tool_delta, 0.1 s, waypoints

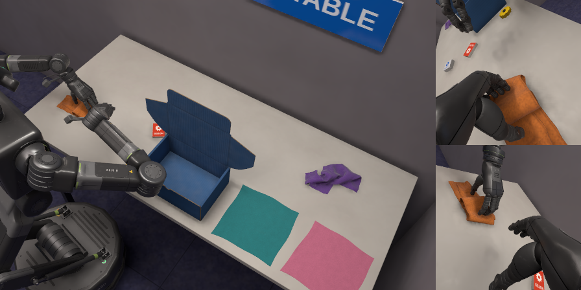R -410 1374 1106, -1 99 14, -6 -14 99, 96, tips 15 -12 123, 21 106 124, 4 107 125, -13 107 122, -28 104 102. L -539 1468 1271, -5 100 4, -83 -7 55, 74, tips 15 -2 125, 21 -91 125, 4 -91 125, -13 -91 122, -27 -90 109. Base. Camera 2297, 3 81 59, 100 -4 0

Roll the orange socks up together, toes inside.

R500500500t500501500i500500500m500500500r500500500l500500500 L500500501500500500499t500500500i500500500m500500500r500502500l499499500 B500501500
